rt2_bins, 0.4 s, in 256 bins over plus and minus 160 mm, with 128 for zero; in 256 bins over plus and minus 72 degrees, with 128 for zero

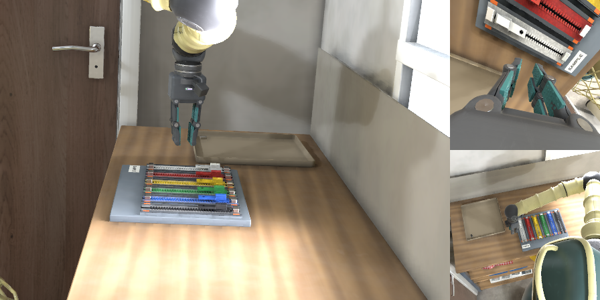R 581 -253 84, 0 0 -100, -92 40 0, 24. Base. Camera -390 -1676 509, 59 77 -26, 80 -59 6

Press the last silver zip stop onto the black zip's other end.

0 195 192 128 127 127 136 200 128 128 128
